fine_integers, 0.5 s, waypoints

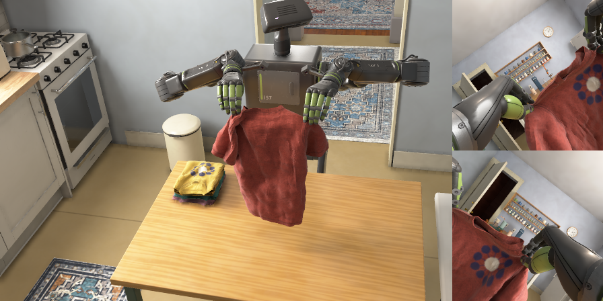R 553 -24 527, 68 17 -71, 69 18 71, 0, tips 15 36 124, 20 48 125, 5 47 125, -12 47 122, -28 49 109. L 548 192 513, 68 -18 -71, -69 16 -70, 0, tips 13 -39 125, 20 -50 126, 2 -48 126, -12 -47 122, -27 -49 110. Base. Camera 1893 431 1352, -77 -29 -56, -29 95 -9
55307,-2366,52651,15533,20043,8241,0,1519,3557,12356,2016,4820,12481,455,4707,12481,-1204,4731,12181,-2754,4899,10949,54777,19236,51341,-15804,20002,-8380,0,1253,-3853,12497,2008,-5036,12558,191,-4798,12606,-1247,-4707,12153,-2721,-4886,10957,0,0,0

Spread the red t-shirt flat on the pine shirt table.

55322,-2364,50527,16255,21002,8996,0,1792,6136,11263,1932,3217,11693,491,4039,12099,-1249,4744,12174,-2706,4956,10929,54758,18975,51851,-15798,19999,-8376,13,1810,-6959,11065,1939,-3237,11768,462,-3898,12132,-1248,-4711,12157,-2704,-4967,10954,25,25,2
